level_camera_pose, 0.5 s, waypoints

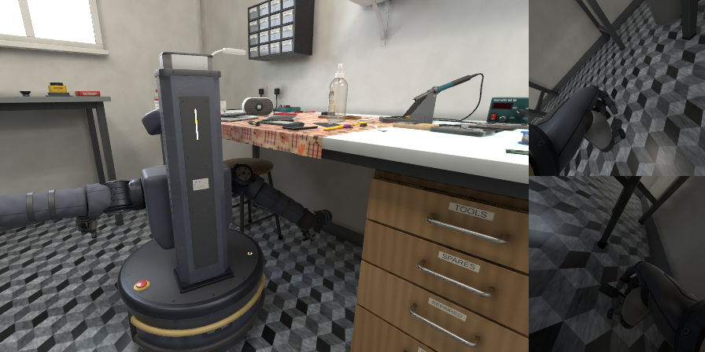R 251 808 1391, -3 100 5, -53 -5 85, 9, tips 17 29 107, 18 61 108, 6 44 67, -10 41 60, -22 40 54. L -751 599 1054, -1 100 0, 54 1 -84, 3, tips 18 -34 107, 18 -60 108, 7 -44 74, -10 -40 66, -21 -39 60. Base. Camera 856, 0 29 96, 100 0 0
R563702598497600505447495585009t500500500i500500500m500500500r500500500l500500500 L312650514499600500554501416003t500500500i500500500m500500500r500500500l500500500 B500500500

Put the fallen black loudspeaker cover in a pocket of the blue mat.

R558693583497600505447494585006t500502499i501496498m500500499 L312650514499600500555501416003
